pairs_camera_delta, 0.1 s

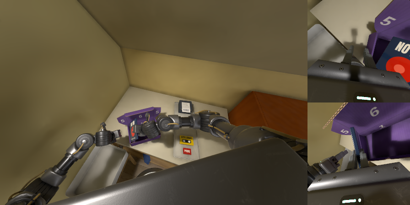R -124 179 714, -53 18 83, 84 10 53, 10. L -272 237 755, 0 22 98, 95 -31 7, 30. Base. Camera 876, 0 -62 -78

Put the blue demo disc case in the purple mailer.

R: position x=-3 y=+0 z=+21 rotation rx=-2.8 ry=-0.3 rz=-1.6 grip=-3 | L: position x=-1 y=+1 z=+1 | base forward=+0 left=+0 turn_left=+0.0
